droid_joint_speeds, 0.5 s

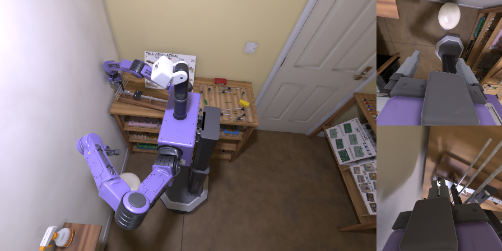R joints 108 9 -28 51 47 -71 49, 615 -452 109, 0 0 -100, -88 -48 0, 8. L joints 170 53 27 126 -24 -95 74, 380 251 322, 0 0 -100, 0 -100 0, 94. Torso joints 784. Base. Camera -23 563 1233, 3 -56 -83, -99 -13 6

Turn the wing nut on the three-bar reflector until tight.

[-0.03, -0.06, -0.13, 0.01, 0.18, -0.04, 0.77, 0.91, 0.01, 0.00, 0.00, 0.00, 0.01, 0.00, 0.00, 0.00, -0.002, 0.000, 0.000, 0.000]
